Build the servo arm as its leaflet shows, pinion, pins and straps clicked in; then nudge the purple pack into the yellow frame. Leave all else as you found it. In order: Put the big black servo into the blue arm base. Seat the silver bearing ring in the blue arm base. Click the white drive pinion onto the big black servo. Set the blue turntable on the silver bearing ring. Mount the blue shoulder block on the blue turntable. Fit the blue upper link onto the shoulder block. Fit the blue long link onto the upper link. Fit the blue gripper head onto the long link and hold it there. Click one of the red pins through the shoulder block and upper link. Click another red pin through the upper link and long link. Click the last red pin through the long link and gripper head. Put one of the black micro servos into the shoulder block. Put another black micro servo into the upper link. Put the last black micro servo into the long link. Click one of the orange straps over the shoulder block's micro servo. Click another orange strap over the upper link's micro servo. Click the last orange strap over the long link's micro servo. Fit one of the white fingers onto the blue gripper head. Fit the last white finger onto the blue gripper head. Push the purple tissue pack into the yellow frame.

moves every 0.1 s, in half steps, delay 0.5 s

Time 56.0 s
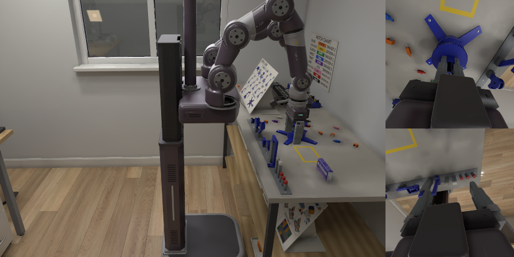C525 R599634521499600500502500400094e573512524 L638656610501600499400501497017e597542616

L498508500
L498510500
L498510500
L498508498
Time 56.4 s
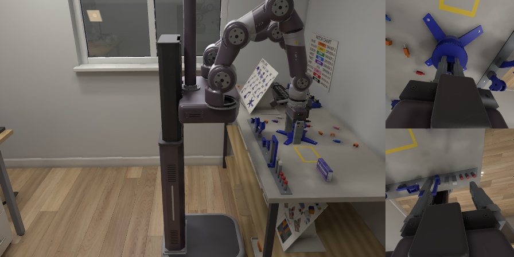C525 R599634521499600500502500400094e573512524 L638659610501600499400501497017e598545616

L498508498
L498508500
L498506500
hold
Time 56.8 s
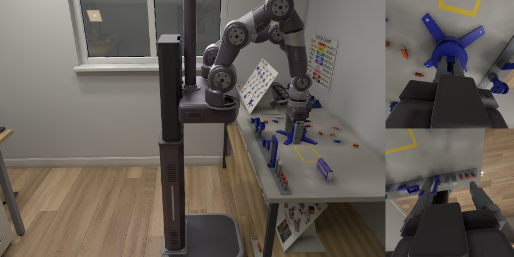C525 R599634521499600500502500400094e573512524 L638662610501600499400501497017e598547616

L498502498
hold
hold
L498498500500500500500
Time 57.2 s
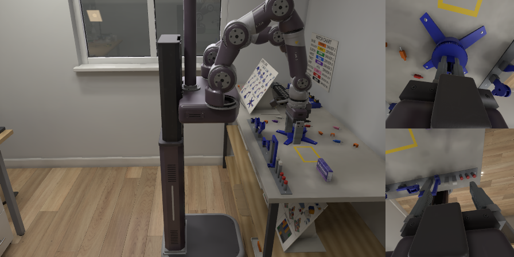C525 R599634521499600500502500400094e573512524 L638664610501600499400501497017e599548616

hold
hold
hold
L498498500500500500511
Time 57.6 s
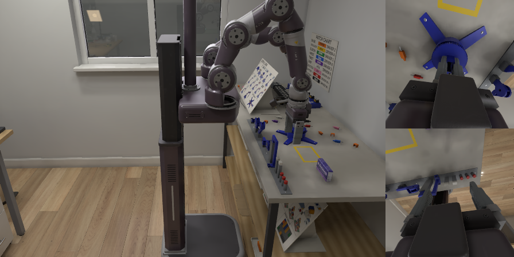C525 R599634521499600500502500400094e573512524 L638664610501600499400501498017e599548615

hold
hold
hold
hold
hold
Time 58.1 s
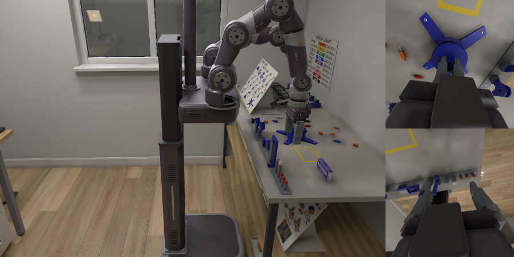C525 R599634521499600500502500400094e573512524 L638664610501600499400501498017e599548615

L498482500
L496462502
L479450508
L457450517500502500500
L430466525500506500500
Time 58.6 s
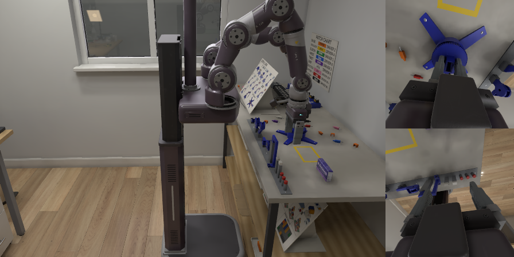C525 R599634521499600500502500400094e573512524 L638664610500600499400500498028e599548615

L411484531
L405494535
L403498537500502502500
L401498535
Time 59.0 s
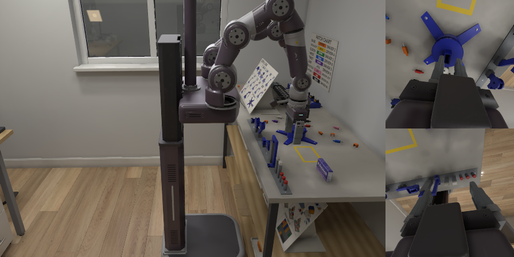C525 R599634521499600500502500400094e573512524 L633654612501600499400501498028e594538617

L401498535500498502500
L403500535500494500500
Re502500500 L409502531500494500500e464494525
Re504500500 L436516521e467512518
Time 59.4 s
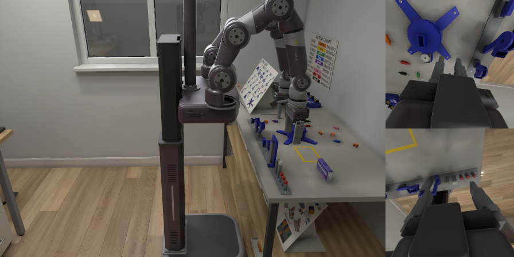C525 R599634521499600500502500400094e573512524 L616652618501600499400501500028e589531620

L463528513
L484520505
hold
hold
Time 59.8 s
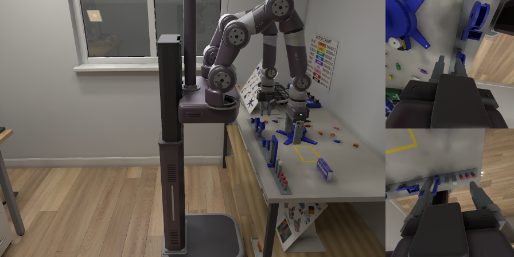C525 R599634521499600500502500400094e573512524 L593652627502600499400502498028e579526627

hold
L498518500502500500510
L498536500
L500536500
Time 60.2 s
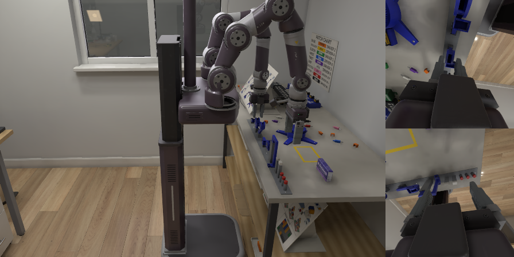C525 R599634521499600500502500400094e573512524 L589656628501600499400501498028e576530628

L498528500
L496516500
hold
hold
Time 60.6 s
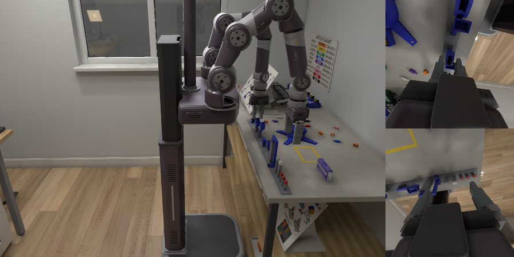C525 R599634521499600500502500400094e573512524 L588659628501600500400501498038e578532628

hold
hold
hold
L500500500500498500462
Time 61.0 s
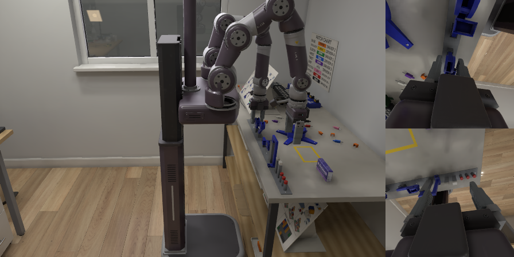C525 R599634521499600500502500400094e573512524 L588665628501600500400501498038e578538628

hold
L498498500
hold
hold
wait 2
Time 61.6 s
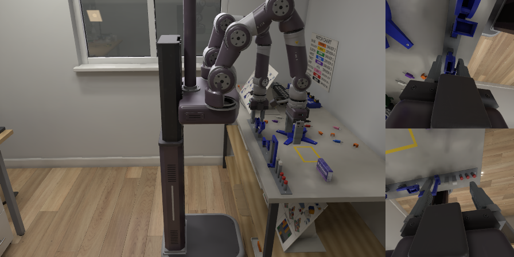C525 R599634521499600500502500400094e573512524 L589665628501600500400501497033e578538628

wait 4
L498480500
L500458500498500500500
L515444493496502500500
L535442487494502500500
L562460475492500499500
L585476466492500499500
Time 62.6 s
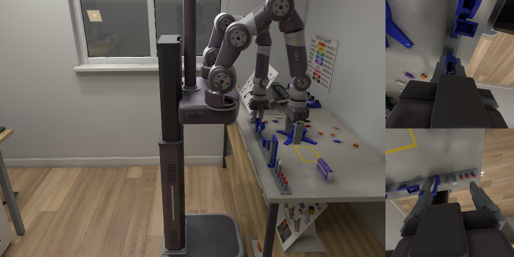C525 R599634521499600500502500400094e573512524 L589664628501600500400501497023e578537628

Re498500500 L595478465e538498481
L597472465498502500500
L595468467
L591466467502500500500
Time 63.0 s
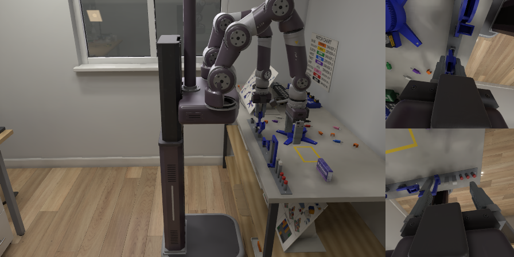C525 R599634521499600500502500400094e573512524 L593654627502600497400501498023e577528627

L589466469504500500500
L584472472506500498500
L564492479506498498500
L537510487504498498500
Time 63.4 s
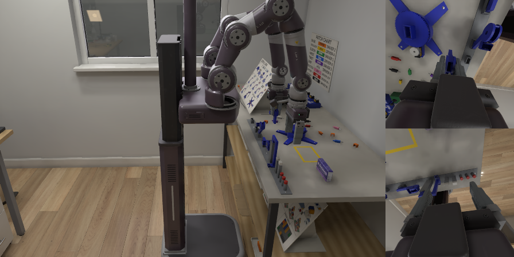C525 R599634521499600500502500400094e573512524 L613648619501600494400500498023e584527623

L516510495
L502502500
hold
hold
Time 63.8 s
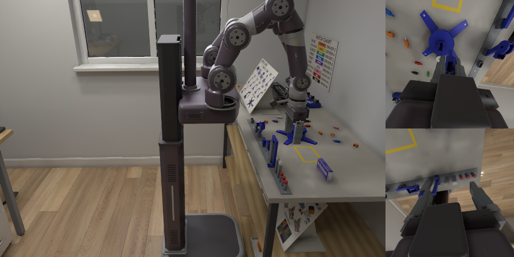C525 R599634521499600500502500400094e573512524 L634641612500600498400500498023e590531617

hold
L498504500
L498508500
L498508502
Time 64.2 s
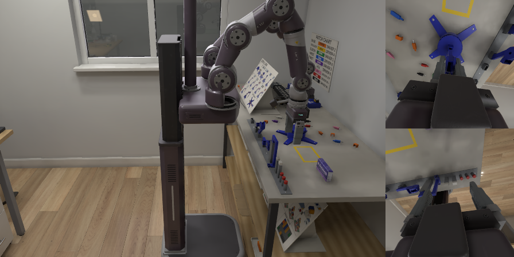C525 R599634521499600500502500400094e573512524 L638643610500600499400500497023e592533616

L496508502
L496510500
L498510500
L500508500
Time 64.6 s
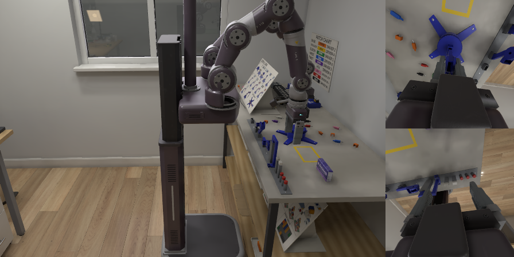C525 R599634521499600500502500400094e573512524 L638644610500600499400500497023e592534616

L498510502
L498510502
L498508500
L498508500
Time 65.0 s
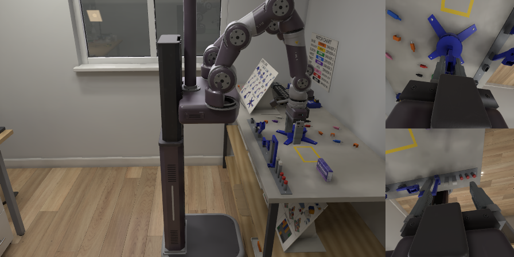C525 R599634521499600500502500400094e573512524 L637646610500600499400500497023e593535616

L498510500
L496510500
L496508502
L496506502
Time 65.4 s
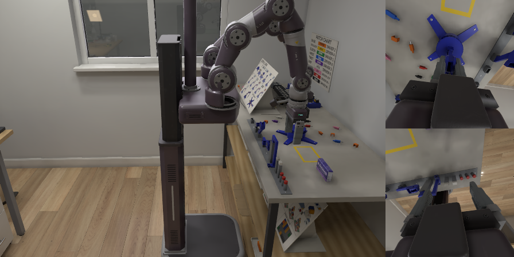C525 R599634521499600500502500400094e573512524 L638649610500600499400500497023e594537616

hold
L496500500
hold
hold
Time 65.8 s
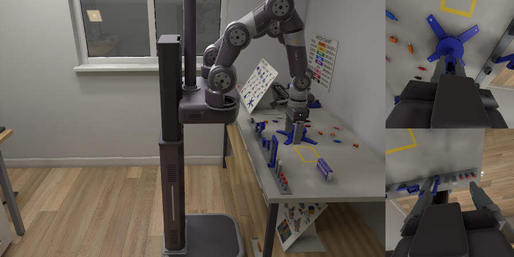C525 R599634521499600500502500400094e573512524 L638651610501600499400501497023e594539616

L496500500500500500510
L496500500500500500509
hold
hold
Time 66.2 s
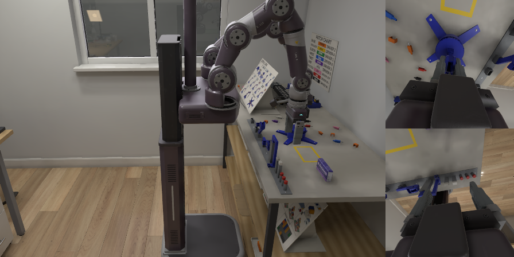C525 R599634521499600500502500400094e573512524 L638652610501600499400501497023e595539616

L500498502
hold
hold
L498498500
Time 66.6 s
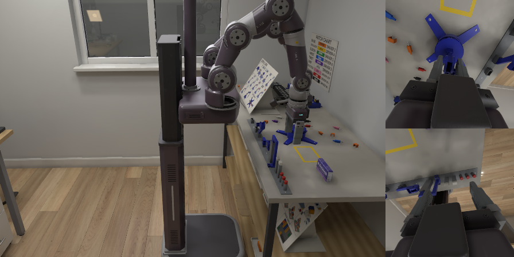C525 R599634521499600500502500400094e573512524 L637652610501600499400501497033e595539616

hold
L498488500500500500506
L498470500
L490454499
L480442498
L454452493
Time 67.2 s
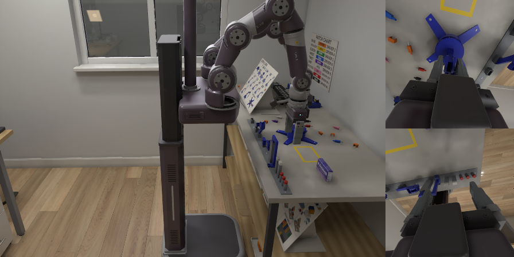C525 R599634521499600500502500400094e573512524 L638652610501600499400501497032e595539616

L423480484
L405498481
L399502482
L399504482
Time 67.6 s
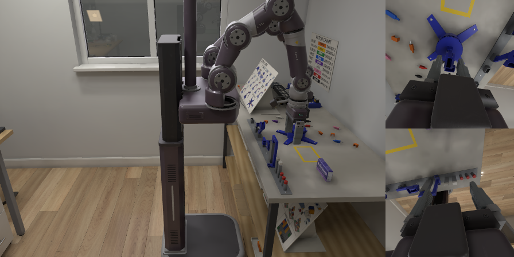C525 R599634521499600500502500400094e573512524 L636645610501600499400501497038e591532616

L399506480
L401512481
L405522483
L423530486
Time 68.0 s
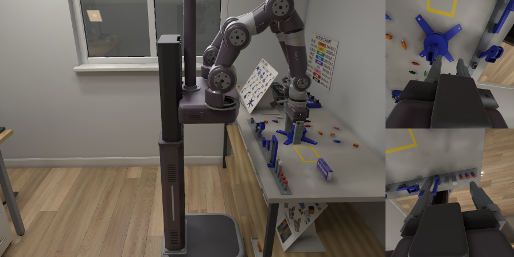C525 R599634521499600500502500400094e573512524 L620641607501600499400501497038e581523613

L452534492
L478528496
L492514499
hold
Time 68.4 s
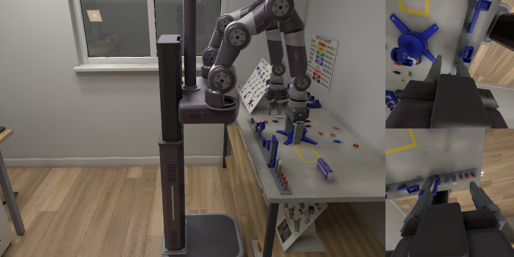C525 R599634521499600500502500400094e573512524 L601643603501600499400501497038e576520610

hold
L496516500
L498536500
Re500500498 L498538500e510538495
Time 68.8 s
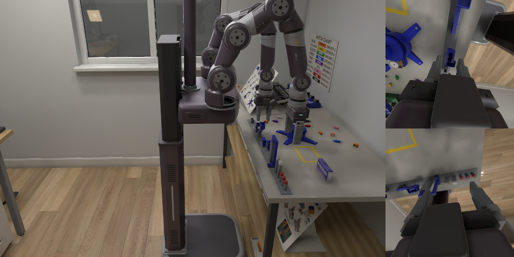C525 R599634521499600500502500400094e573512524 L589650601501600500400501497038e576524606

L498530500500500500500e502530498
Re496502502 L498516502e500518500
Le500506498
hold
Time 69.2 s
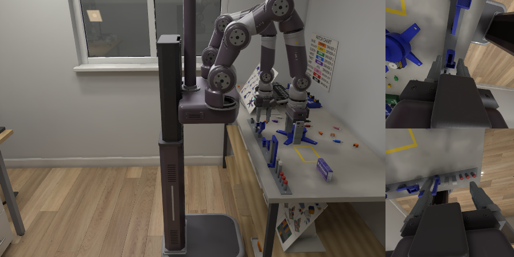C525 R599634521499600500502500400094e573512524 L589653601500600500400500497038e578528605

hold
hold
hold
L498498500500500500462
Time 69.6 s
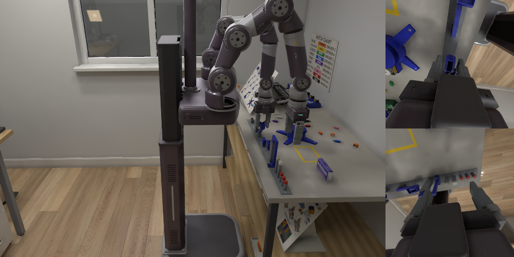C525 R599634521499600500502500400094e572512524 L589659601500600500400500497038e579532605

hold
hold
hold
hold
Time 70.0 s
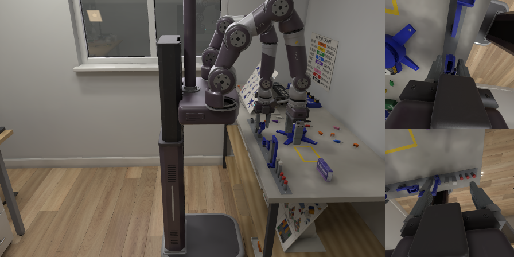C525 R599634521499600500502500400094e573512524 L589659601500600500400500497038e579532605

hold
R498494502e504494500 L498496502e498496500
R498482500e504482500 L498482502e498484500
R498466500e500468500 L498464502e500466500
R498452502e494458502 L498454502e498456500
R498452502e494456502 L498454502e498456500
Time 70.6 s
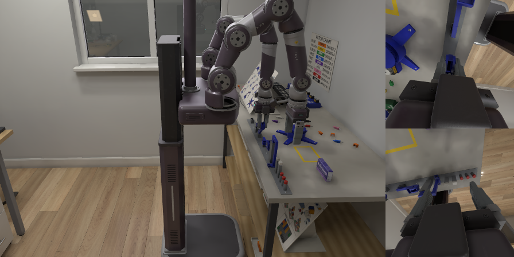C525 R599634521499600500502500400094e573512524 L589658601500600500400500497021e579532605

R498456502e498460500 L496456502e500458500
R498460500e502462500 L498460500e500460498
R498466500e506464498 L500466500e504468498
R498478500e512476499 L498480500e508480497
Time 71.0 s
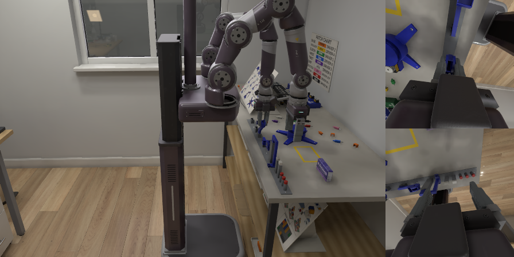C525 R599628521499600500502500400094e572505525 L589653601500600500400500497021e578525605

hold
L498498502
hold
hold
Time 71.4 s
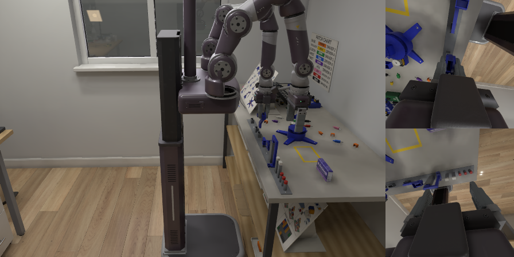C525 R599620521499600500502500400094e572499525 L589645601500600500400500497021e577518605

hold
L522486500
L548474500
L568466499498500500500
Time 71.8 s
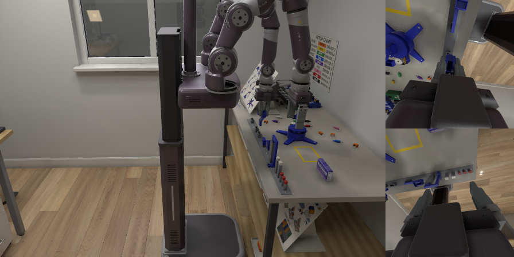C525 R599617520499600500502500400094e573495524 L589642601500600500400500497021e578516605

L580460500
L586456499498500500500
L588456499496500498500
L588456499
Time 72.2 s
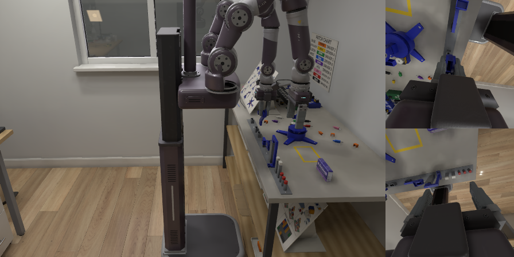C525 R599617520499600500502500400094e573495524 L591641601500600500400500497021e579515605

L586456499498500498500
L584456498498500500500
L580462498496500498500
L560484501
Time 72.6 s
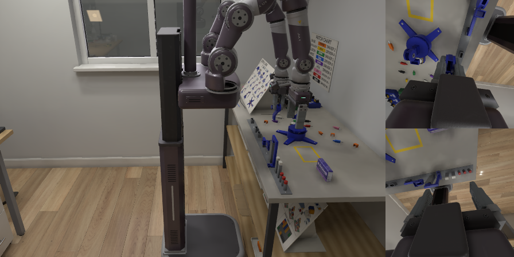C525 R599617521499600500502500400094e573495524 L611632600500600498400500497021e581511610

L536504501498500498500
L514508499
L500502500
hold
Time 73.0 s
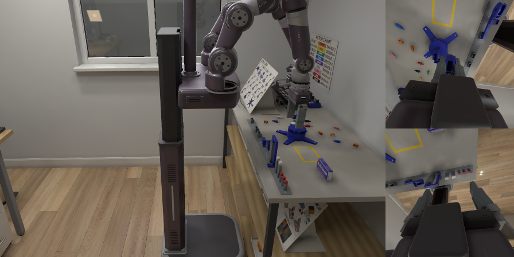C525 R599617521499600500502500400094e573495524 L631622599500600495400500498021e586513612

hold
hold
L498502502
L498506502502500500500
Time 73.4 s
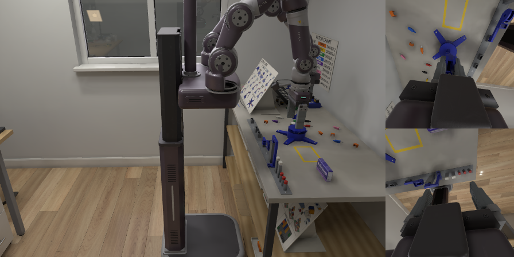C525 R599617521499600500502500400094e573495524 L638622599501600494400501498021e589516612

L496508500
L496510500
L498510500
L498508502
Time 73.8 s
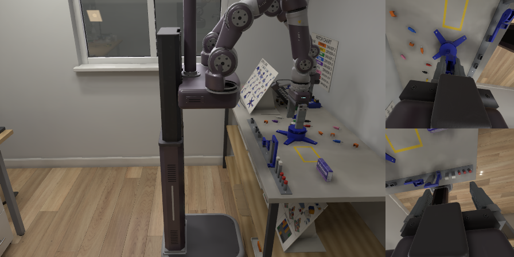C525 R599617521499600500502500400094e573495524 L638622599501600494400501498021e589516612

L498508502
L498510500
L498510500
L498508502
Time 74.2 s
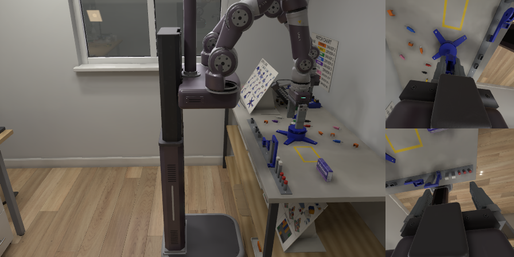C525 R599617520499600500502500400094e573495524 L637625599501600495400501498021e589517612

L498508502
L498510500
L498510500
L498508502
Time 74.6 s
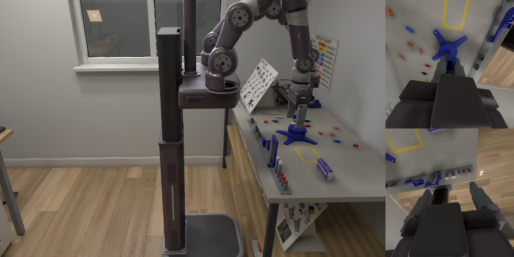C525 R599617521499600500502500400094e573495524 L638627599501600495400501498021e590519612

L498508502
L496510500
L496510500
L498508500
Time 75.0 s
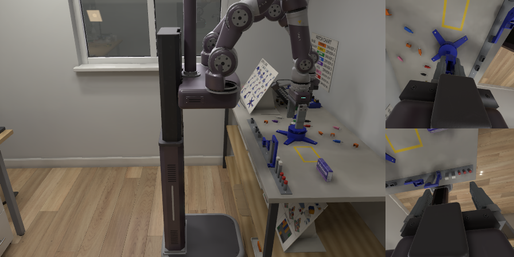C525 R599617521499600500502500400094e573495524 L638630599501600495400501498021e591521611

hold
L498500502
hold
hold
